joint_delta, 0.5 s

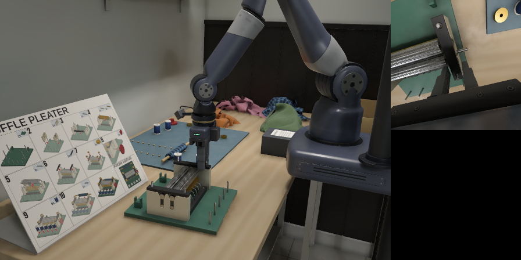R joints -33 45 101 1 35 26, 390 218 93, -2 0 -100, 10 -99 0, 26. Torso joints 578. Base. Camera 5 1119 510, 40 -87 -31, -91 -42 2

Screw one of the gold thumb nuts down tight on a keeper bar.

R501481502497515500502 B500500500
